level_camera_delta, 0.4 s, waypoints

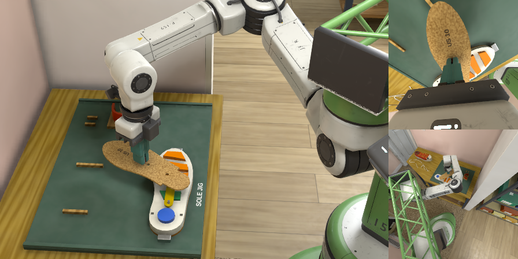R -127 848 920, -1 100 0, 59 0 81, 3. Base. Camera 939, 0 64 77, 100 1 0

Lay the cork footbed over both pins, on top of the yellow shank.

R540500487499568499497 B500500500
